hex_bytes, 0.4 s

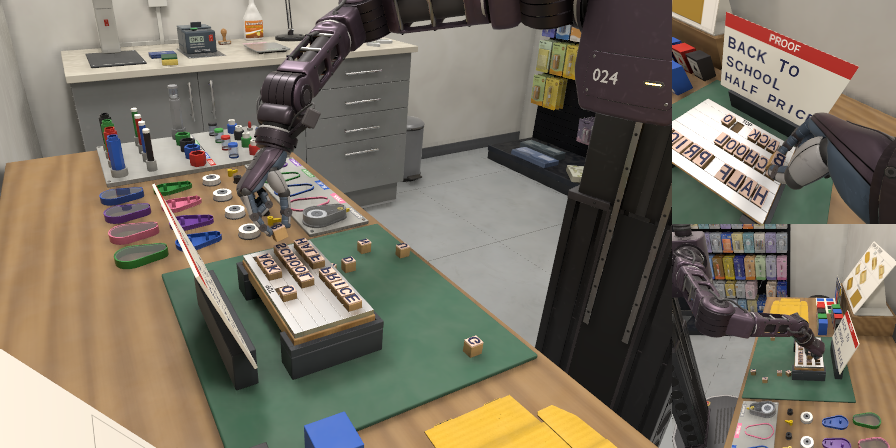R -90 370 707, 35 90 -25, -85 20 -49, 7, tips 13 25 104, 13 53 105, 5 38 52, -8 36 47, -18 35 43. Base. Camera 491, 0 46 89, 100 0 0

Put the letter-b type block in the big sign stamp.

7BD9417ED81787B864FFF800800800800800800800800800800800800800800800800800800
